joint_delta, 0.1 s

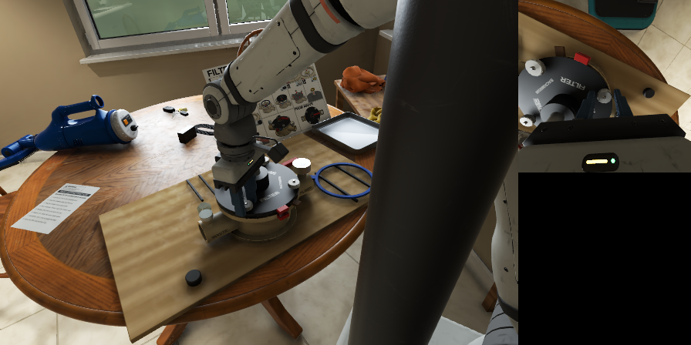R joints -81 16 110 0 54 165, 133 463 130, 0 0 -100, -99 -10 0, 34. Torso joints 355. Base. Camera -214 145 529, 64 51 -57, 56 -82 -10

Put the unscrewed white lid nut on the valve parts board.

R500500500500500526500 B500500500
